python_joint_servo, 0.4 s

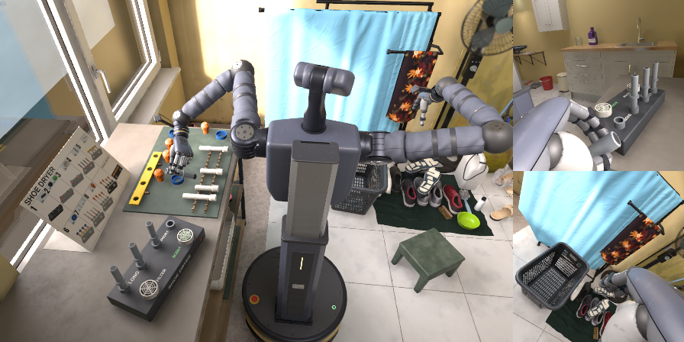R joints 36 117 -32 119 103 -50 16, 411 -460 262, 0 0 -100, 100 0 0, 96, tips 15 -12 123, 21 106 124, 4 106 125, -13 107 122, -28 104 102. L joints 107 6 113 120 10 60 -30, 70 521 178, -57 29 -77, 72 62 -30, 16, tips 15 -32 124, 24 -63 125, 7 -63 125, -10 -43 56, -22 -42 51. Torso joints 649. Base. Camera -861 75 1113, 71 9 -70, 11 -99 -1
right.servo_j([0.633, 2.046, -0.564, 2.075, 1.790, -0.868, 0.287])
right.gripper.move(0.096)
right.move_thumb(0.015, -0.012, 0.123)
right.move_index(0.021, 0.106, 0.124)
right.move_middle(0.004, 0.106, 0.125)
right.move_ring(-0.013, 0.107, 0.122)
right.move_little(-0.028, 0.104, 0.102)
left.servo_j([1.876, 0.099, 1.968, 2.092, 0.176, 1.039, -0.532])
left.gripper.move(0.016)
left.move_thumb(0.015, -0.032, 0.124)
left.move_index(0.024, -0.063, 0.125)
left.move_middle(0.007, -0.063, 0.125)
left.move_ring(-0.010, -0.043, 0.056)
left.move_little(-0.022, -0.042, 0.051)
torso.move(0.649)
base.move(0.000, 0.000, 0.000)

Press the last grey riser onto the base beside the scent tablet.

right.servo_j([0.633, 2.046, -0.564, 2.075, 1.789, -0.867, 0.287])
left.servo_j([1.720, 0.162, 1.904, 2.184, 0.190, 0.956, -0.383])
left.gripper.move(0.001)
left.move_thumb(0.017, -0.054, 0.116)
left.move_index(0.022, -0.051, 0.121)
left.move_middle(0.005, -0.051, 0.120)
left.move_ring(-0.011, -0.043, 0.055)
left.move_little(-0.021, -0.041, 0.052)
